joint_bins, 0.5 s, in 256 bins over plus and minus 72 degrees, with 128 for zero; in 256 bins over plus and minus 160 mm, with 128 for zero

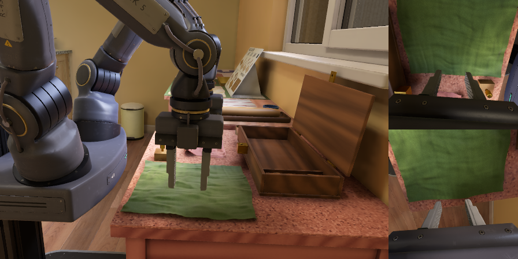R joints 17 11 10 117 -28 52 -75, 369 -289 72, 0 0 -100, 100 -8 0, 46. L joints -33 45 14 94 -28 60 -32, 387 -77 73, 0 1 -100, -100 8 0, 46. Torso joints 390. Base. Camera 374 -779 314, 1 96 -28, 100 1 4

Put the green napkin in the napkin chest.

128 135 127 131 123 119 130 106 128 130 125 135 126 119 133 107 128 128 128 128
